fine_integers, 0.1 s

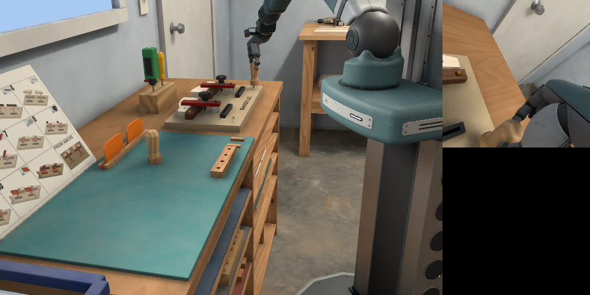R 94 -727 918, -2 -1 -100, 3 -100 1, 17, tips 17 24 124, 16 67 125, 7 45 62. Base. Camera 671 857 1284, -24 -89 -39, -96 27 -3
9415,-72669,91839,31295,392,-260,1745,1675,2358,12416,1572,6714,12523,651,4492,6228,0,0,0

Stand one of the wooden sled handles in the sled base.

9480,-72740,91754,31295,387,-245,219,1871,3954,12016,1728,5235,12090,652,4494,6219,-2,1,-1
